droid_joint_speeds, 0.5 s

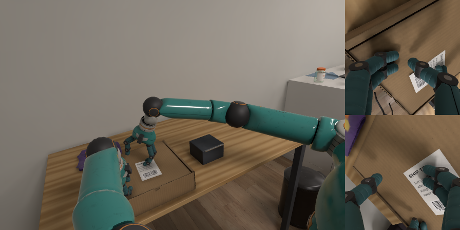R joints 126 30 -66 44 77 -80 -154, 749 -20 917, 40 11 -91, -87 -25 -41, 66, tips 0 -42 146, 12 41 147, -12 41 147. L joints 133 58 -96 71 -59 59 -23, 689 103 902, 26 -41 -88, 46 -74 48, 14, tips 0 17 145, 12 -14 146, -12 -14 146. Torso joints 324. Base. Camera 248 439 1362, 52 -76 -39, -84 -53 -9

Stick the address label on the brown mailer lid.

[-0.02, 0.06, 0.00, 0.21, -0.03, -0.02, 0.18, 0.42, 0.000, 0.000, 0.000, 0.000, 0.000, 0.000, 0.000, -0.003, -0.002, 0.00, 0.00, 0.00, 0.00, 0.00, 0.00, 0.00, 0.81, 0.000, 0.000, 0.000, 0.000, -0.005, 0.001, 0.000, -0.003, 0.001, 0.000, 0.000, 0.000, 0.000]
